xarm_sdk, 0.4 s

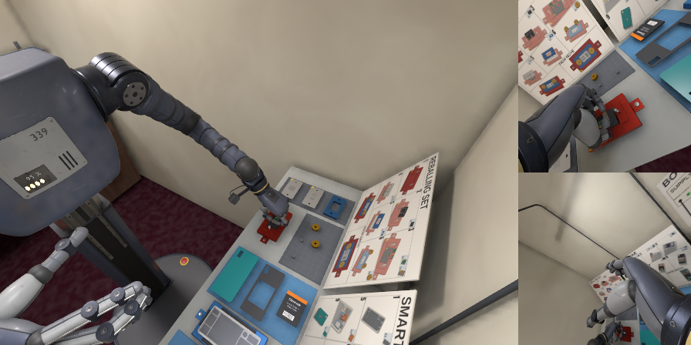R 431 -47 470, 3 100 0, 100 -3 -9, 96, tips 15 -12 123, 21 106 124, 4 106 125, -13 107 122, -28 104 102. L 412 362 23, 0 0 -100, -100 -4 0, 6, tips 18 -32 107, 18 -60 108, 7 -45 64, -10 -42 58, -22 -41 52. Camera 669 -42 739, -43 57 -70, 82 56 -5
right.set_servo_cartesian([431.0, -46.7, 470.0, -89.7, -85.1, -1.9])
right.set_gripper_position(850)
right.move_thumb(14.9, -12.0, 123.1)
right.move_index(21.1, 105.7, 124.2)
right.move_middle(3.9, 106.3, 125.3)
right.move_ring(-12.5, 106.7, 121.6)
right.move_little(-28.1, 104.4, 102.2)
left.set_servo_cartesian([412.0, 361.6, 23.1, -179.7, 0.3, -87.8])
left.set_gripper_position(50)
left.move_thumb(17.8, -31.8, 106.7)
left.move_index(18.5, -60.2, 108.4)
left.move_middle(6.7, -44.7, 64.1)
left.move_ring(-9.9, -41.7, 57.5)
left.move_little(-21.7, -41.2, 52.1)

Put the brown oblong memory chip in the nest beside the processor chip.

right.set_servo_cartesian([431.1, -46.7, 470.0, -89.7, -85.1, -1.9])
left.set_servo_cartesian([408.7, 360.9, 13.9, -179.9, -0.2, -89.2])
left.set_gripper_position(0)
left.move_thumb(17.6, -35.3, 104.6)
left.move_index(18.5, -55.0, 106.0)
left.move_middle(6.7, -44.8, 64.1)
left.move_ring(-10.4, -41.2, 57.9)
left.move_little(-21.4, -41.2, 52.1)
